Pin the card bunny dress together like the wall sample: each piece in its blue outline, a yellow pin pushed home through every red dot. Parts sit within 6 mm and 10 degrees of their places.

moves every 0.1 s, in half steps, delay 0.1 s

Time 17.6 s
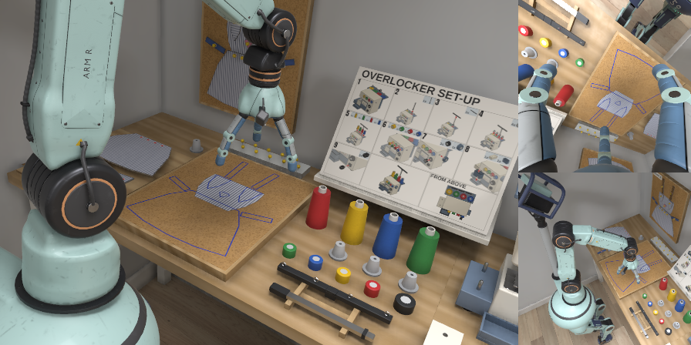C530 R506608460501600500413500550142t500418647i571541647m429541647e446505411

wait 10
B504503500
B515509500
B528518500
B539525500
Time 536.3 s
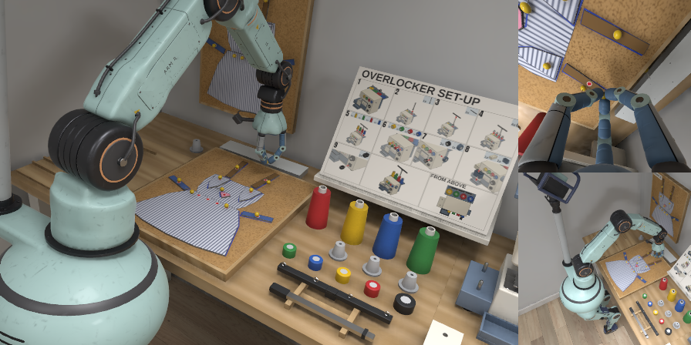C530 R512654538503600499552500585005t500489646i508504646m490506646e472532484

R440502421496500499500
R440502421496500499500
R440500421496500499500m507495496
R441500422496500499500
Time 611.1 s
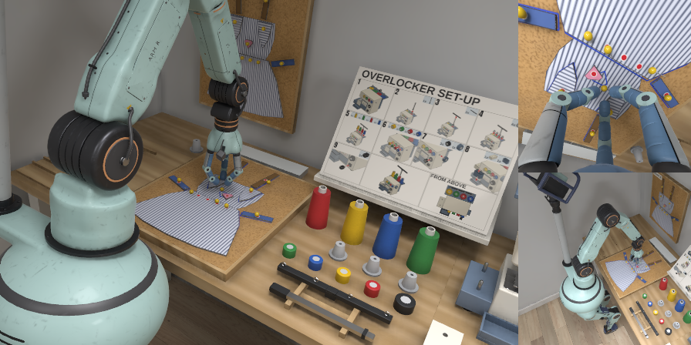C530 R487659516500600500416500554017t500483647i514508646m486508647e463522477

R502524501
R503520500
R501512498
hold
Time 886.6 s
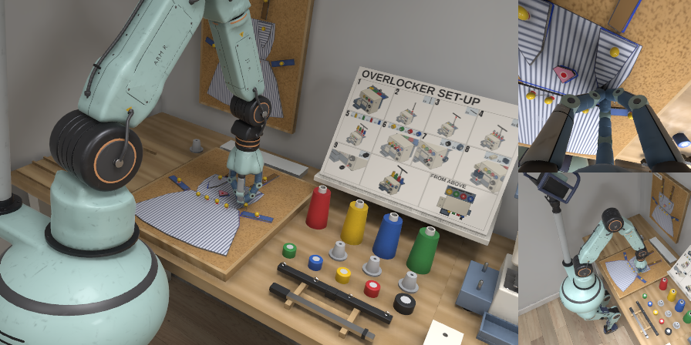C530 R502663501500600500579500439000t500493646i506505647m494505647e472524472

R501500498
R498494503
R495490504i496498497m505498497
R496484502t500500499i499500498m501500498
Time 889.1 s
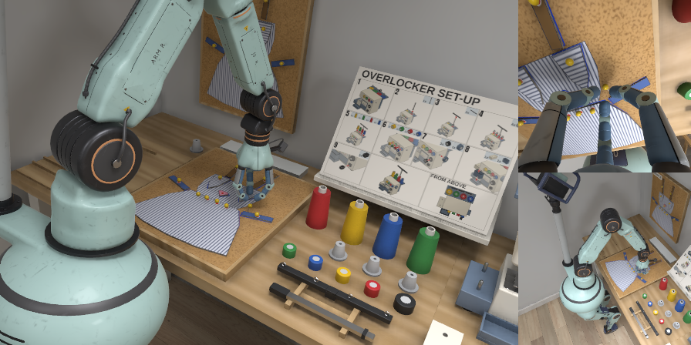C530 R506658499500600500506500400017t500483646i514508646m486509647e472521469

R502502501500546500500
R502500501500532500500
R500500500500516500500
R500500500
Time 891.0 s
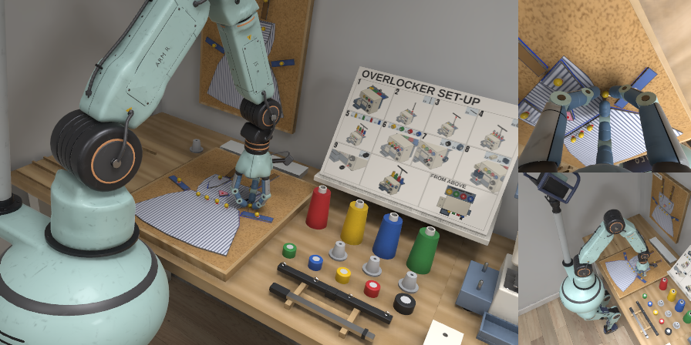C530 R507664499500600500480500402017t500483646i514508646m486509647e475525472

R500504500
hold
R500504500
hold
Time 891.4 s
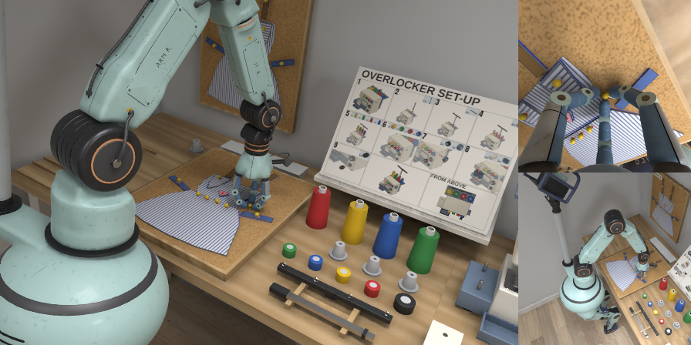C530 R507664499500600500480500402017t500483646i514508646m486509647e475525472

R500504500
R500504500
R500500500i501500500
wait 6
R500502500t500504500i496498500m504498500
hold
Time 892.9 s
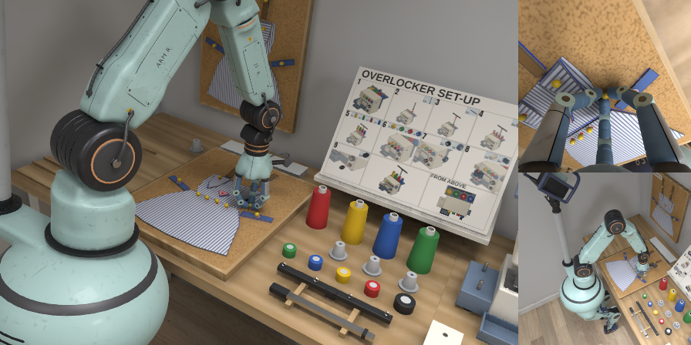C530 R506665499500600500480500402008t500488647i511506647m490506647e475525472

Rt500502499i497498498m504498498
Rt500505497i493496495m508496495
Rt500507495i490495493m510494493
Rt500507496i491495494m509495494
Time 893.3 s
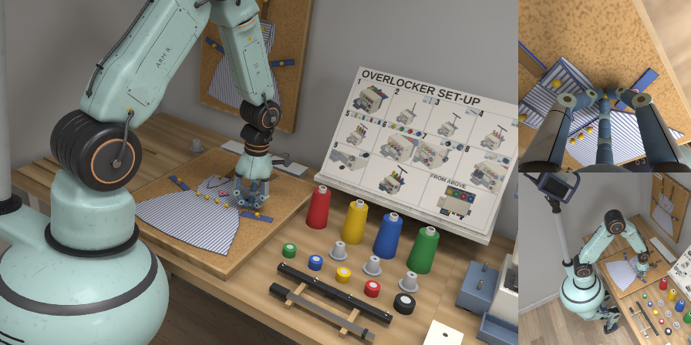C530 R506665499500600500480500402006t500489646i510505646m491505646e475525472

Ri491495495
Rt500506497
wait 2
R500498500
R500492500
R500480500
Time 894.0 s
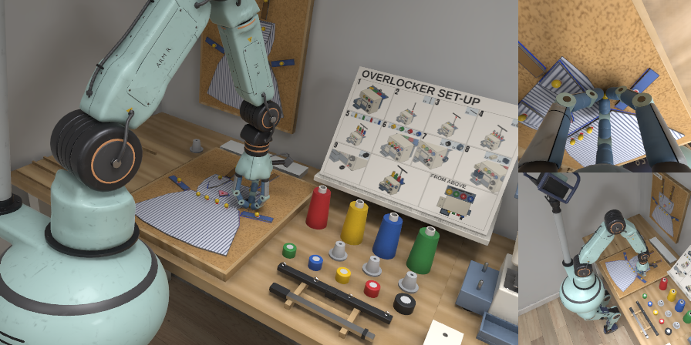C530 R506664499500600500480500402005t500490646i510505646m491505646e475525472

R500468500
R500464500
R500470500
R500482500
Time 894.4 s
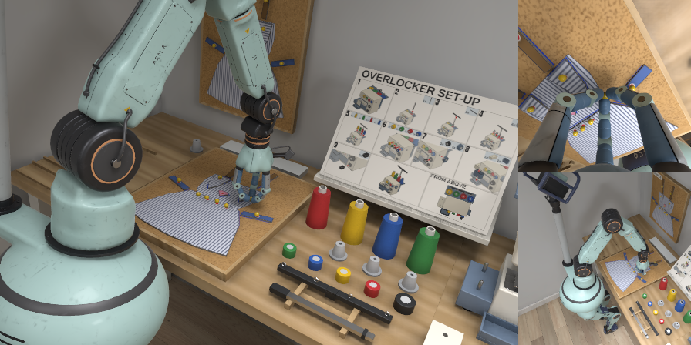C530 R506658499500600500480500402005t500490646i510505646m491505646e471521469

hold
hold
hold
R502498507500474500500
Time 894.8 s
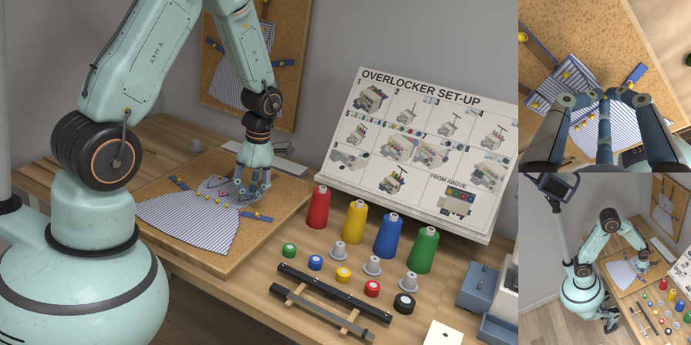C530 R507656499500600500480500402005t500490646i510505646m491505646e471521468

R505496514500446500500
R507496518500424500500
R508494519502410501500
R510492520502404501500
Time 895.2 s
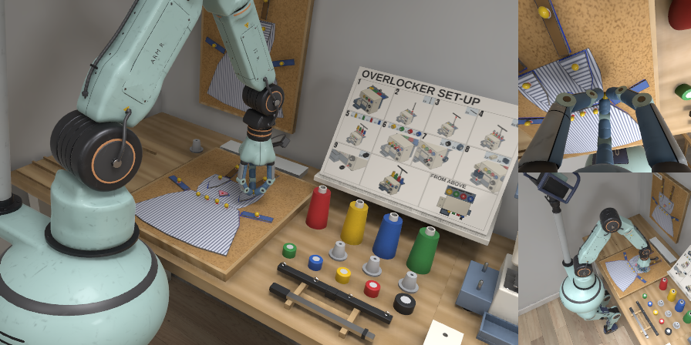C530 R508655503500600500533500405005t500490646i510505646m491505646e471521469

R510492520500402500500
R510494520500404500500
R509494522502404501500
R509494522502402501500
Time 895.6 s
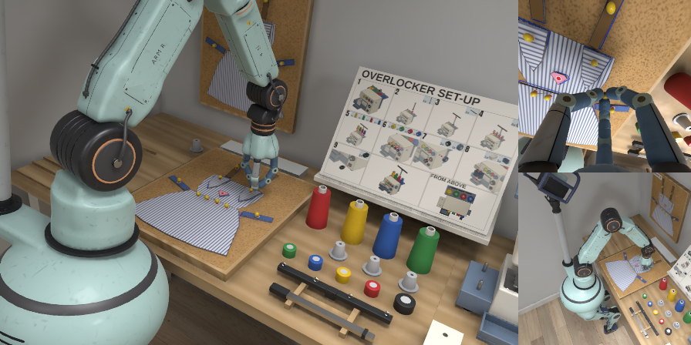C530 R510654507500600500587500451005t500490646i510505646m491505646e472522470

R510492520502402501500
R508492519502402501500
R510492520500402500500
R510494520500402500500
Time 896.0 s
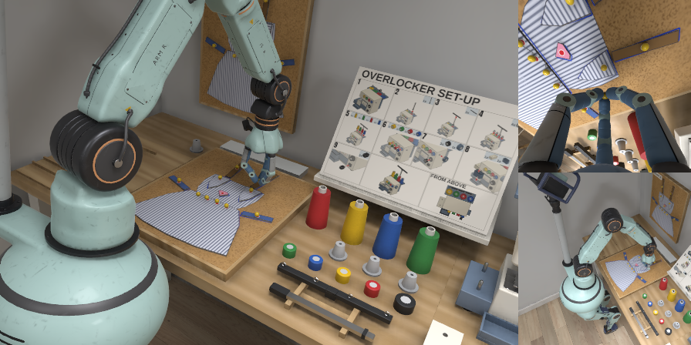C530 R512652511500600500597500523005t500490646i510505646m491505646e472523472

R509494522502402501500
R507494520502404501500
R509492522500404500500
R510492520501402498500
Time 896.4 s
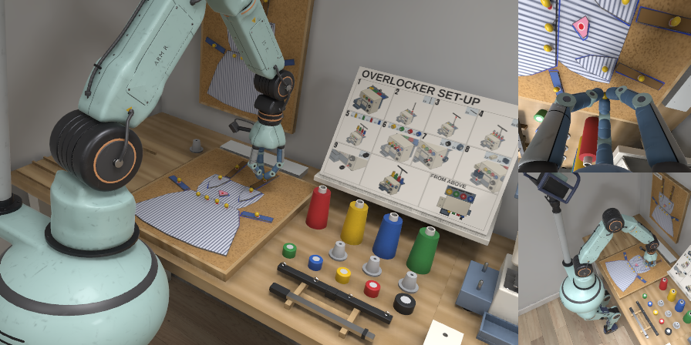C530 R514651516500600500556500583005t500490646i510505646m491505646e472524473

R510494520502402501500
R510494520502402501500i491496496
R510494520500406500500
R508494516500422500500
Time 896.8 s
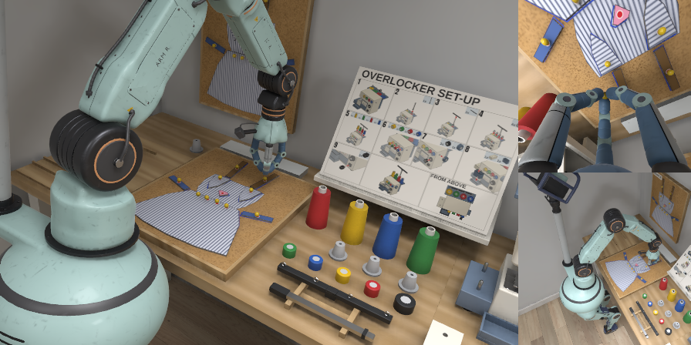C530 R516649521500600500487500599005t500490646i510506646m491505646e473526475

R504496511500440500500
R502498507500468500500
hold
R500500500500498500500
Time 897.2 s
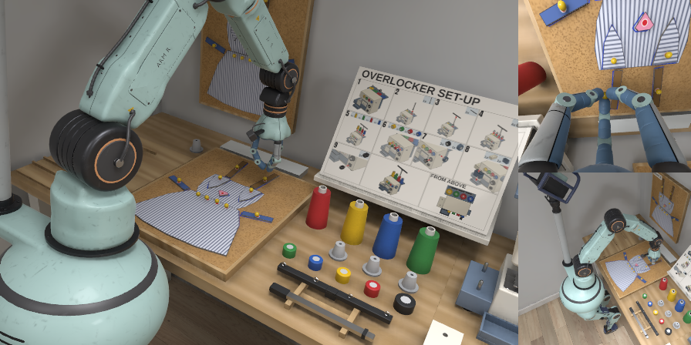C530 R516649522500600500460500592005t500490646i510506646m491505646e474526476

hold
hold
R501496506504492495500
R503492512506484489500
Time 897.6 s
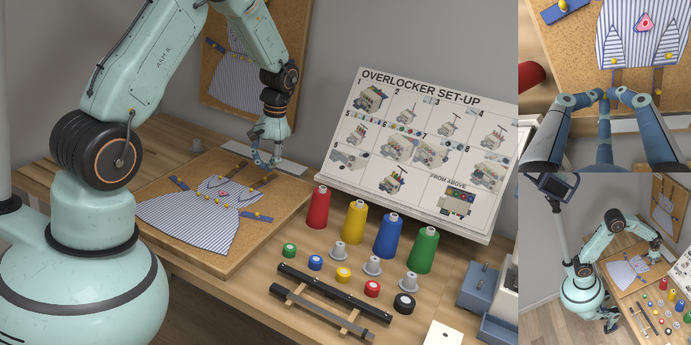C530 R517648523501600501457500590005t500490646i510506646m491505646e473526475

R504488518507476485500
R504486521508472483500
R506486522507470480500
R506488522506470479500
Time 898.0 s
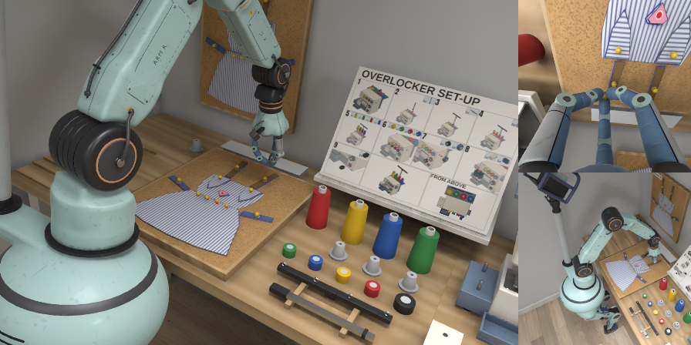C530 R518645527513599507440502580005t500490646i510506646m491505646e469523474

R506488522506470479500
R507490520506472479500
R507492520504472478500
R506492522503472477500
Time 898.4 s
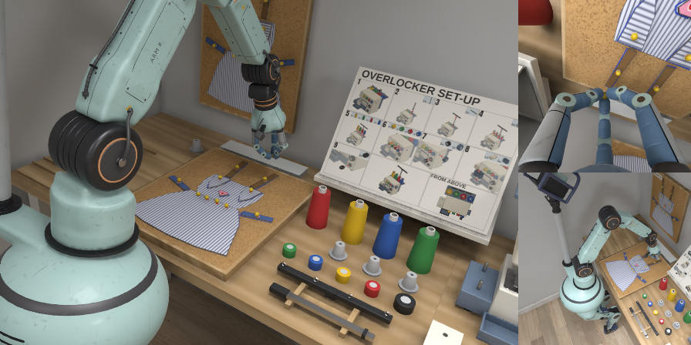C530 R520643532526595515425510565005t500490646i510506646m491505646e466522474

R506494522501472476500
R504498521501472476500
R507500520501474476500
R507500520500474474500
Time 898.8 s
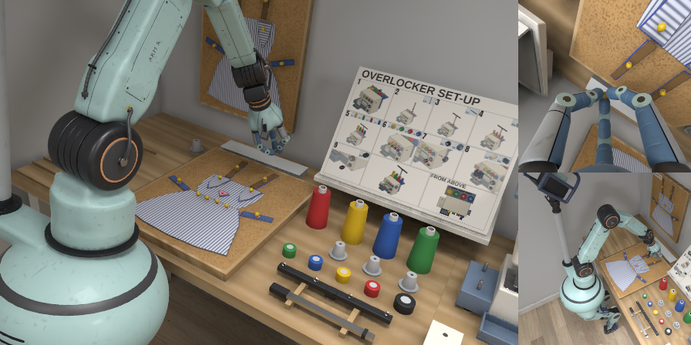C530 R521642537539589523416524549005t500490646i510506646m491505646e464521475

R506502522498474473500
R506504522498476473500
R506508522496476472500
R509510522495476471500
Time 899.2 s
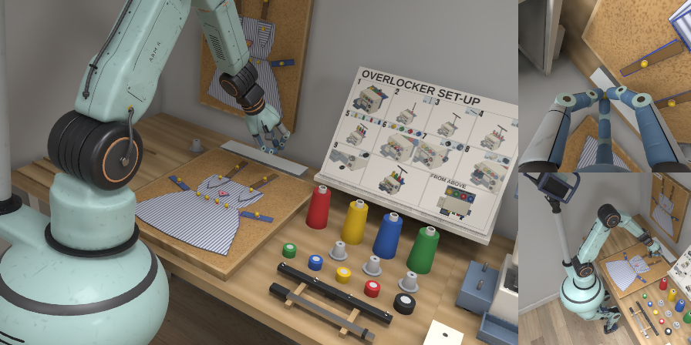C530 R522643542551581529415542532005t500490646i510506646m491505646e464523478

R507510523495476471500
R506512522495476471500
R506514522496478469500
R504518524495480471500
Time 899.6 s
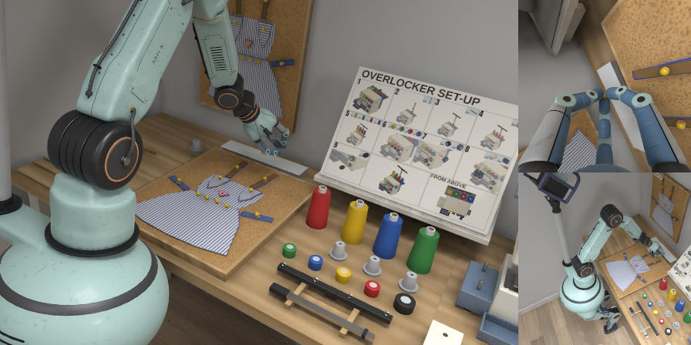C530 R524646547562570536422561516005t500490646i510506646m491505646e464528484

R504520524493480470500
R507522520494482468500
R507524520493484467500
R506526522492484468500
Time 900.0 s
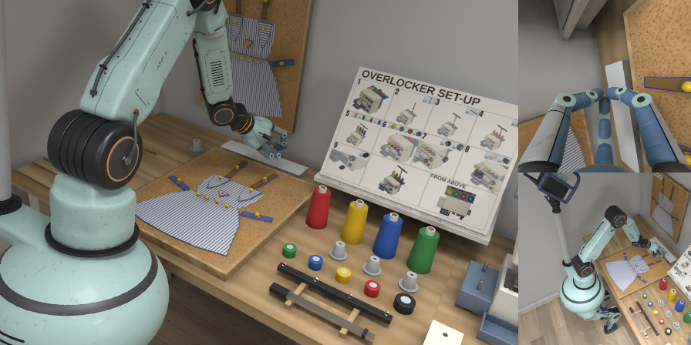C530 R526650552571556542437578502005t500490646i510506646m491505646e466536492

R506528522492484468500i490496495m508496496
R506528522490486467500
R505528519490488467500
R505526519490490467500
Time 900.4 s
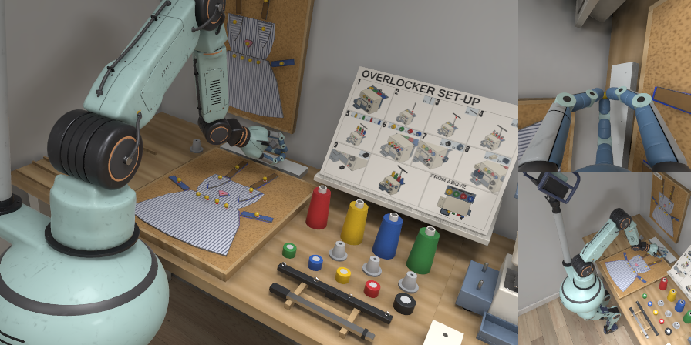C530 R527656557578541546458590490005t500490646i510506646m491505646e467548501

R505522516491492473500
R503516512493494480500
R501510506499496489500
hold
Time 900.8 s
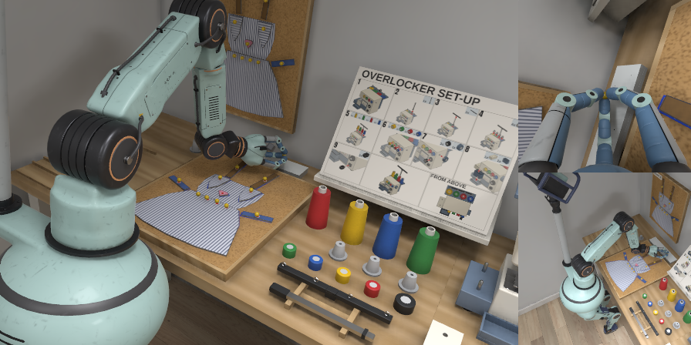C530 R528659560582531548473595484005t500490646i510506646m491505646e468556506

R500500500500500500500
hold
hold
R501504498499500502500
R501510498498500506500
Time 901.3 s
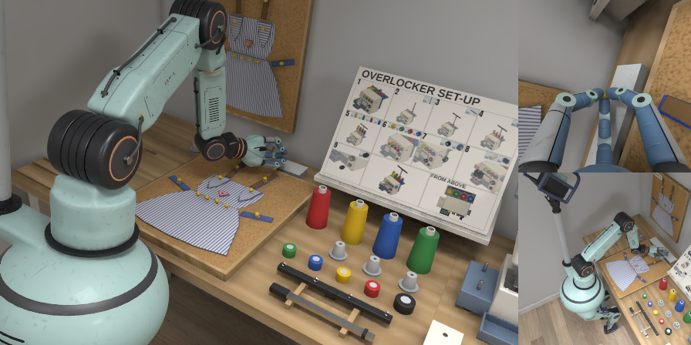C530 R528659560582531548473595484005t500490646i510506646m491505646e468557506

R500512500498500506500
R500510500496498505500
R500506500i491495494
hold
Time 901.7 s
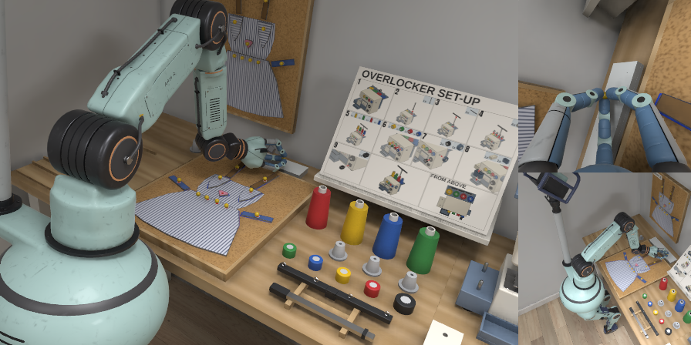C530 R528662559580535548470594482005t500490646i510506646m491505646e469556505

hold
hold
R497500500
hold
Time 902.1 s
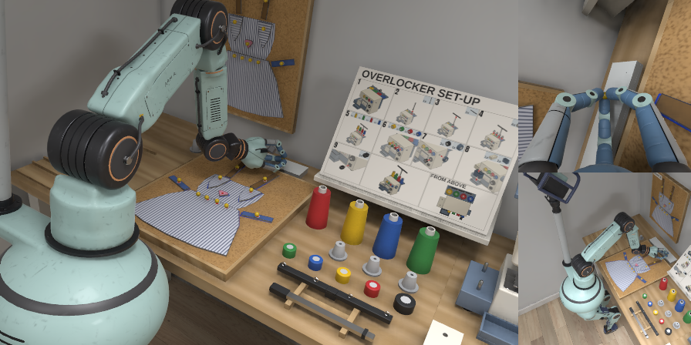C530 R528662559580535548470594482005t500490646i510506646m491505646e469556505

hold
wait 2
R500502500
hold
hold
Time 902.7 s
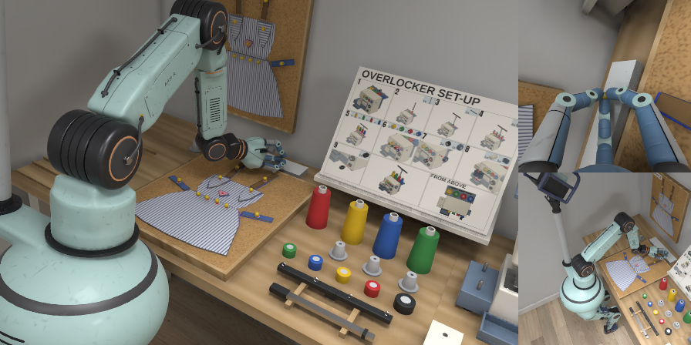C530 R527662559580535548470594482005t500490646i510506646m491505646e469557506

R500502500
hold
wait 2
R500502500
hold
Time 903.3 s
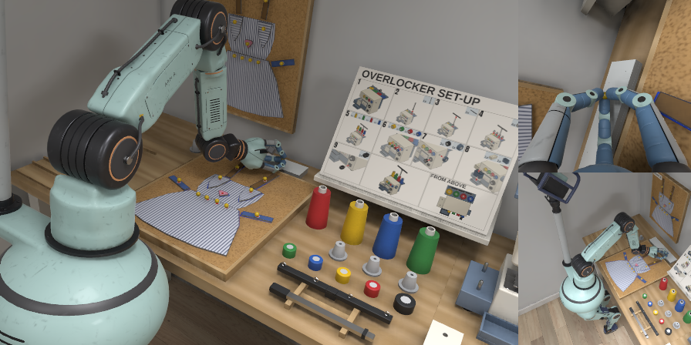C530 R527663559580535548470594482005t500490646i510506646m491505646e469557506

R500502500i492495496m509496495
R500502500
hold
R500502500
